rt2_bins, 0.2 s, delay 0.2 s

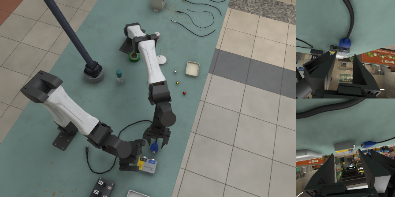R 404 -301 40, 71 17 -68, -23 97 1, 72. L 445 -203 47, 17 -70 -69, 98 20 5, 50. Camera 534 -512 1060, -19 43 -88, 90 44 2

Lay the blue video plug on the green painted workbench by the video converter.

0 115 126 151 128 125 128 11 124 140 129 135 135 127 85
